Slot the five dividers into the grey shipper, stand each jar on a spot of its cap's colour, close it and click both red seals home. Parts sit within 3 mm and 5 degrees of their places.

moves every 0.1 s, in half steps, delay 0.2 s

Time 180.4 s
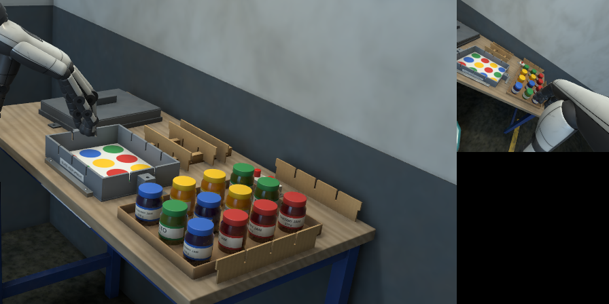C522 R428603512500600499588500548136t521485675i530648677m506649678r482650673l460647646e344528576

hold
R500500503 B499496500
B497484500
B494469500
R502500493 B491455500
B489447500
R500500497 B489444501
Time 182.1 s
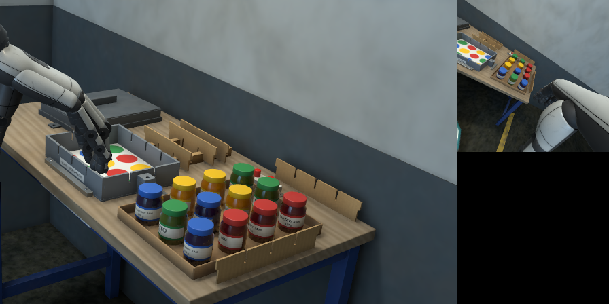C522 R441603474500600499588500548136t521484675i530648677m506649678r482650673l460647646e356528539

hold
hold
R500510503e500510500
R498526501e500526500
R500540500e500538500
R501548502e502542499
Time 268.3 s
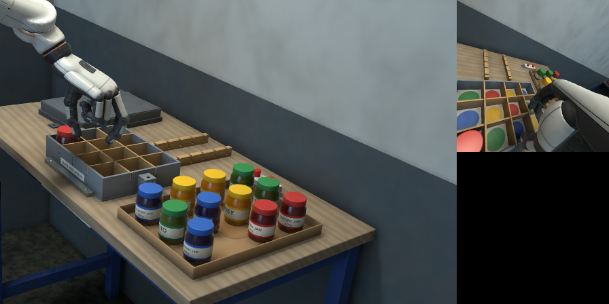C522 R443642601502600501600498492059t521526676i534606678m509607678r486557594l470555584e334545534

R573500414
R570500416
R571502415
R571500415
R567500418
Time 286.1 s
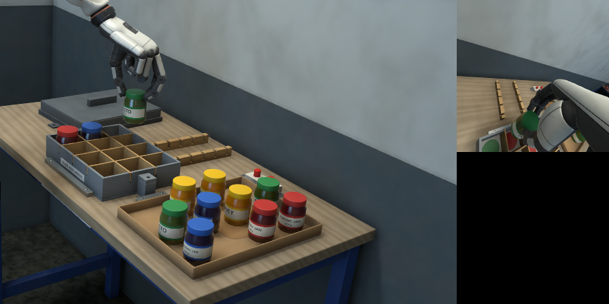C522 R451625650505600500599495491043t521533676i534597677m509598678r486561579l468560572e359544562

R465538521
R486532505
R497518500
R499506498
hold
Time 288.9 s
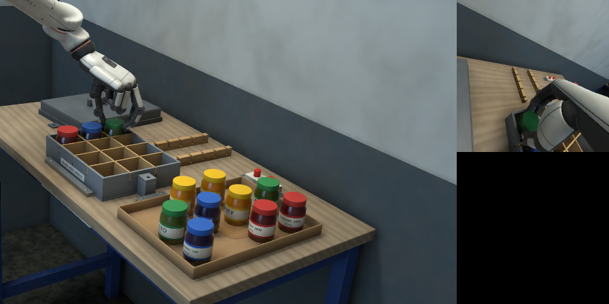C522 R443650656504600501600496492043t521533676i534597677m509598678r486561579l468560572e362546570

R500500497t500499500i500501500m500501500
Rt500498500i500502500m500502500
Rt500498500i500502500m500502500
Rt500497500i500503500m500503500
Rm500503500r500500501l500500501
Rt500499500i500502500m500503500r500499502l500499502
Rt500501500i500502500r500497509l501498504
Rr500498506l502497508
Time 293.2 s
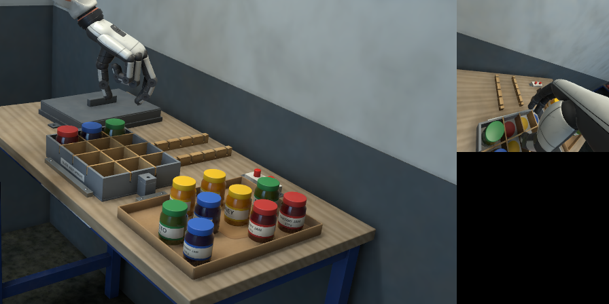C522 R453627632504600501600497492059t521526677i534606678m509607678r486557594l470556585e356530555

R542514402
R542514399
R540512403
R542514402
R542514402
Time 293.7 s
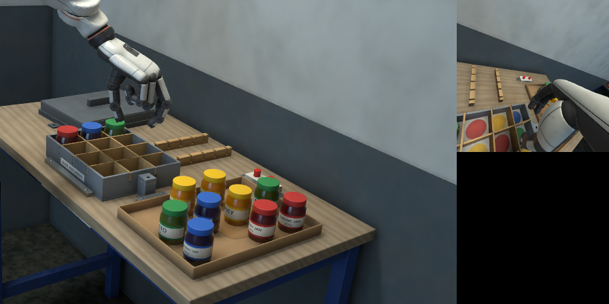C522 R463631608504600501600496492059t521526677i534606678m509607678r486557594l470556585e351529549

R540514403
R540514403
R541514405
R541516405
R542516402
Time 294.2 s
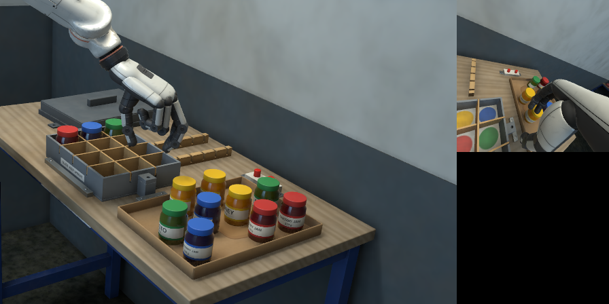C522 R476636580504600501600496492059t521526677i534606678m509607678r486557594l470556585e351529548

R543514401
R541514405
R541514405
R536514411
R533510423
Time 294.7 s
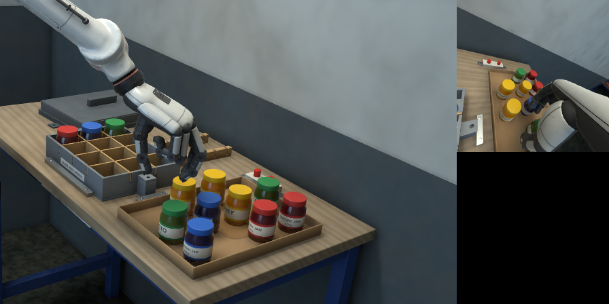C522 R486640557504600501600496492059t521526677i534606678m509607678r486557594l470556585e359530548

R522506446
R514504465
R505502484
hold
hold
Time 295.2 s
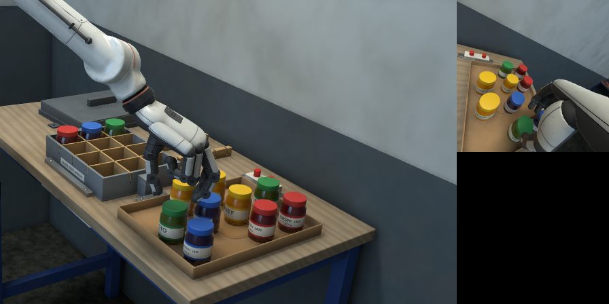C522 R492642543504600500600496492059t521526677i534606678m509607678r486557594l470556585e365531547

hold
hold
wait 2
R498500501
hold
R498498501
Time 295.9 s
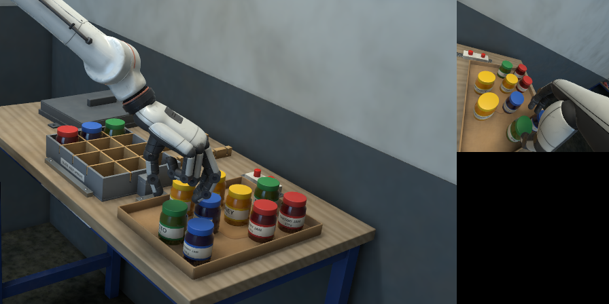C522 R492642544504600500600496492059t521526677i534606678m509607678r486557594l470556585e365531547

R498498501
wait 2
R497514500
R496532498500500503500
R496542498
R497536500
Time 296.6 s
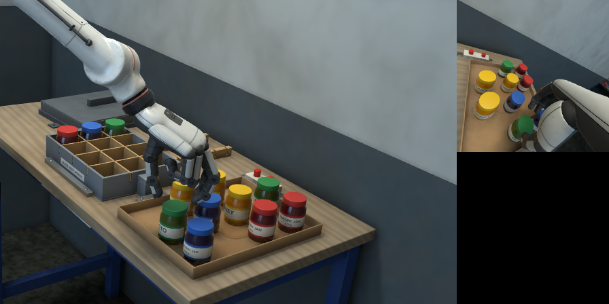C522 R492647543503600499600497492059t521526677i534606678m509607678r486557594l470556585e367531547

R497522500
hold
hold
Rt500502500m500499500
Rt500506500i500496500m500495500
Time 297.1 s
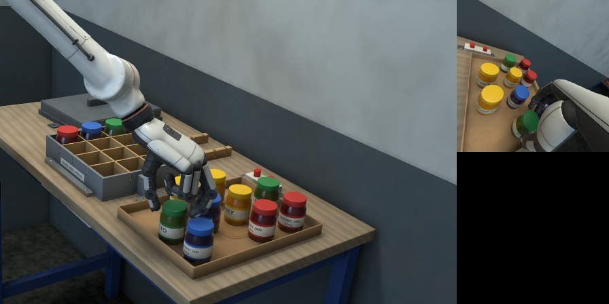C522 R492651543503600499600497492059t521527677i534606678m509607678r486557594l470556585e370532547

hold
Rt500504500i500496500m500495500
Rt500499500i500496500m500495500
Ri500496500m500495500
Ri500496500m500495500
Ri500496500m500501500
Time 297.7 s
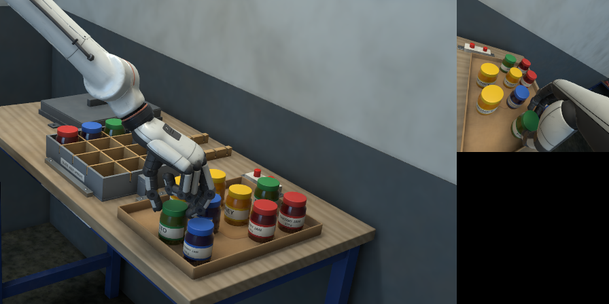C522 R492651543503600499600497492048t521530677i534599678m509598678r486557594l470556585e370532547

Ri500496500
Rt500502500i500501500m500498499
Rt501510499i499498500m500494499r500500498l501500498
Rt501517497i499494499m500491498r500500496l501500496
Rt502519496i499491498m500490497r500500496
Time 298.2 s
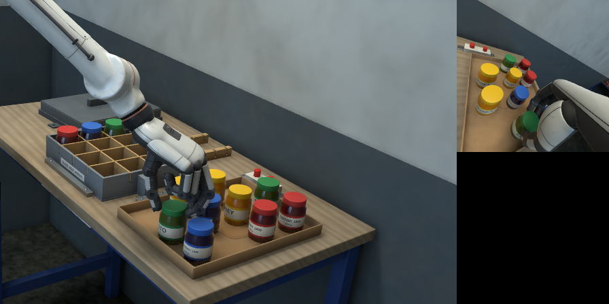C522 R492651543503600499600497492045t521531677i534597678m509597678r486557592l470556584e370532547

Rr500500496l501501496
Rt501519496i499490498m500489497r500500496l501501496
Rr500501496
Rr500501496l500501497
Rr500501496l500501497
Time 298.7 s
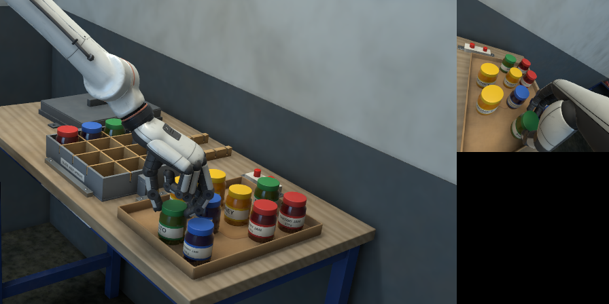C522 R492651543503600499600497492043t521532677i534596678m509596678r486557586l470557577e370532547

R498482501
R498456501r499501497l500501497
R498424501
R497402502r499502498l500501498
R485404516
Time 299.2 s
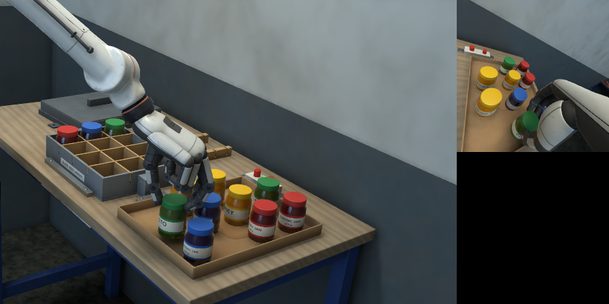C522 R491643544503600499600496492043t521532677i534596678m509596678r486558581l469559573e365531547

R467420537
R448448558r500502499
R436474575
R427492584
R427498584
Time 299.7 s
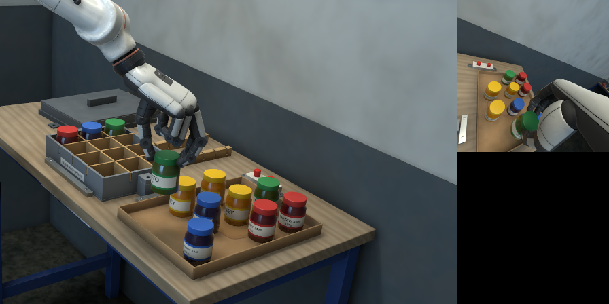C522 R479625558504600499600496491043t521532677i534596678m509597678r486561580l469559572e348529548

R429500585
R427500586
R427498586
R429498585
R427500586
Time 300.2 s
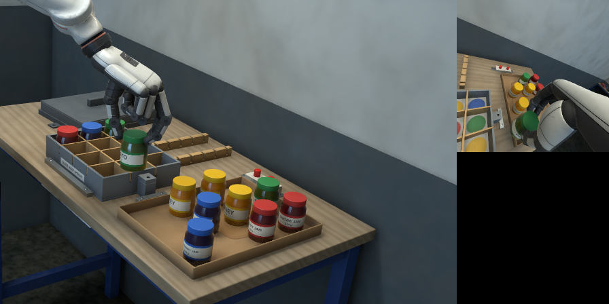C522 R460625580505600499599495491043t521532677i534596678m509597678r486561580l469559572e334531542

R429500585
R429498585
R429500585
R427502586
R429502585502498503500
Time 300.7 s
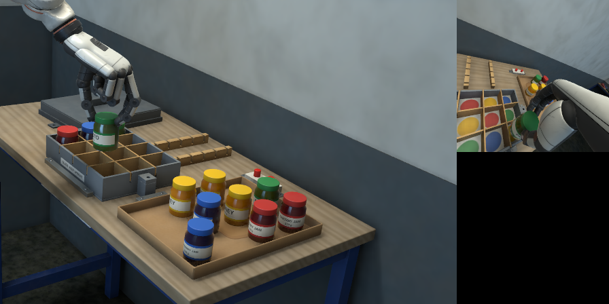C522 R440625603505600499599495491043t521532677i534596678m509596678r486561580l469559572e333532532

R437512574
R448528561
R469538538
R486538518
R497526502
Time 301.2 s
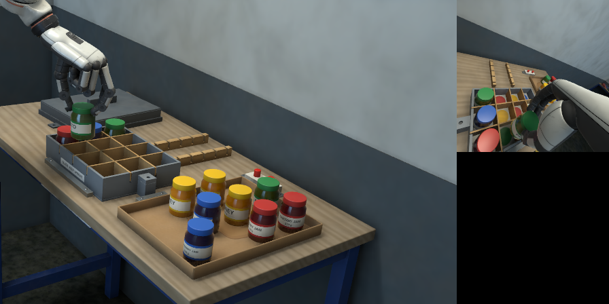C522 R427630619505600500600495492043t521532677i534596678m509596678r486561580l469559572e342531534

hold
hold
R500498500500500500500
hold
hold
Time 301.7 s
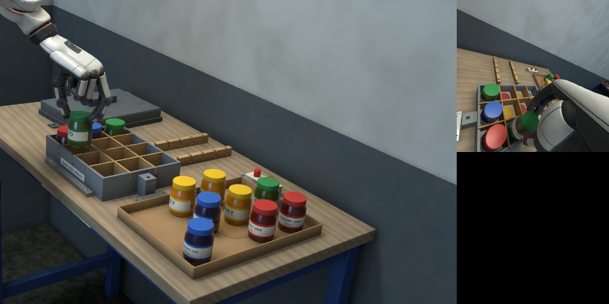C522 R427634619504600500600496492043t521532677i534596678m509596678r486561580l469559572e343531535

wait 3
R500498497
R502498496
hold
hold
R502514499
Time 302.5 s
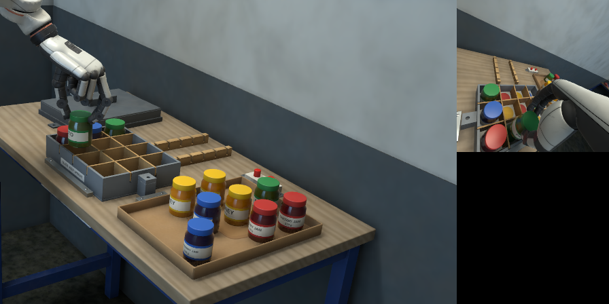C522 R427634619504600500600496492043t521532677i534596678m509596678r486561580l469559572e343531535

R503534498499500498500
R503554498
R502560499
R499550498
R499532498
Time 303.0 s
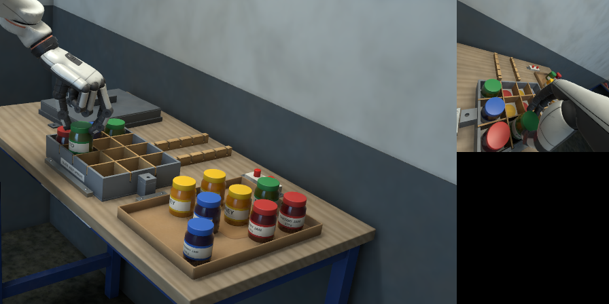C522 R428647619504600499600496492043t521532677i534596678m509596678r486561580l469559572e346530541

R499514498502500499500
hold
hold
hold
R500500500
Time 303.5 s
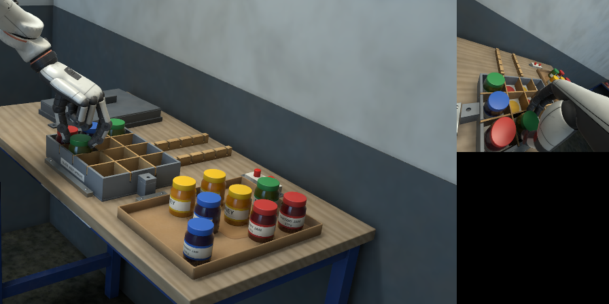C522 R428650619504600500600496492043t521532677i534596678m509596678r486561580l469559572e347529543

R498502501
R499504498
R499504498t502515497i499493498m499492497
Rt501505499i500498499m500497499
R499502498t500499500i500501500m500501500
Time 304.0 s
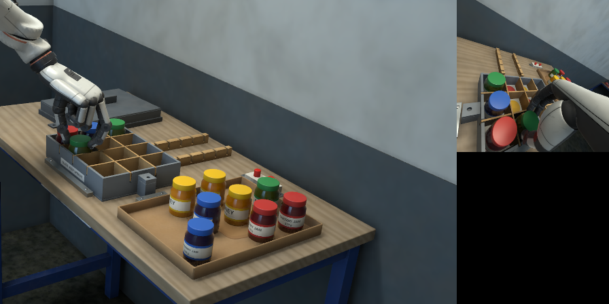C522 R428651619504600500600496492043t521532677i534596678m509597678r486561580l469559572e348529544

Rt500499500i500501500
Rt500498500i500501500m500502500
Rt500498500i500502500m500502500
Rt500495500i500506500m500506500r500499502l500499502
Rt500497500i499506500r500500505
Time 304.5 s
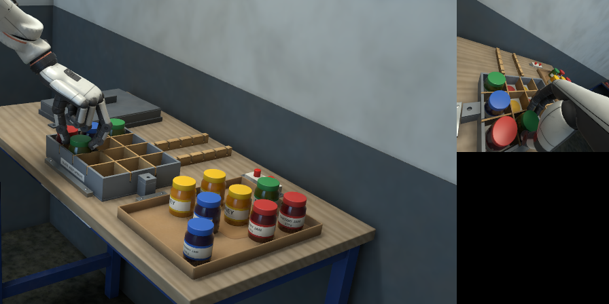C522 R427651619504600500600496492050t522529677i535600678m509600678r486561580l469559572e348529544

Rt500501500i499504500r500499506l501498507
Rt500502500i499501500r500495506l501498505
Rr500496506l500499503
Ri500499500r500499507l501498504
hold
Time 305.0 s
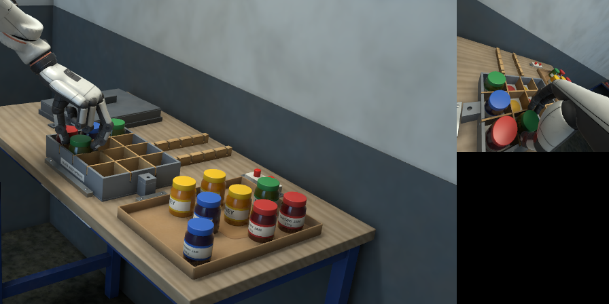C522 R427651619504600500600496492055t522528677i533605678m509605678r486556588l469556579e348529544

Rr500500503l501499503
Rr500500501l500500502
R502496499l500501502
R500474497
R505454494t500498500i500503500m500502499
R527452480
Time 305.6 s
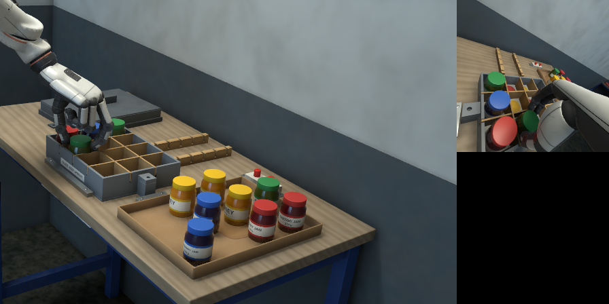C522 R428649619504600500600496492055t522528677i534604678m509605678r486557594l470555584e347530543

R553468464
R573484451
R584494443
R591500438
R591500438
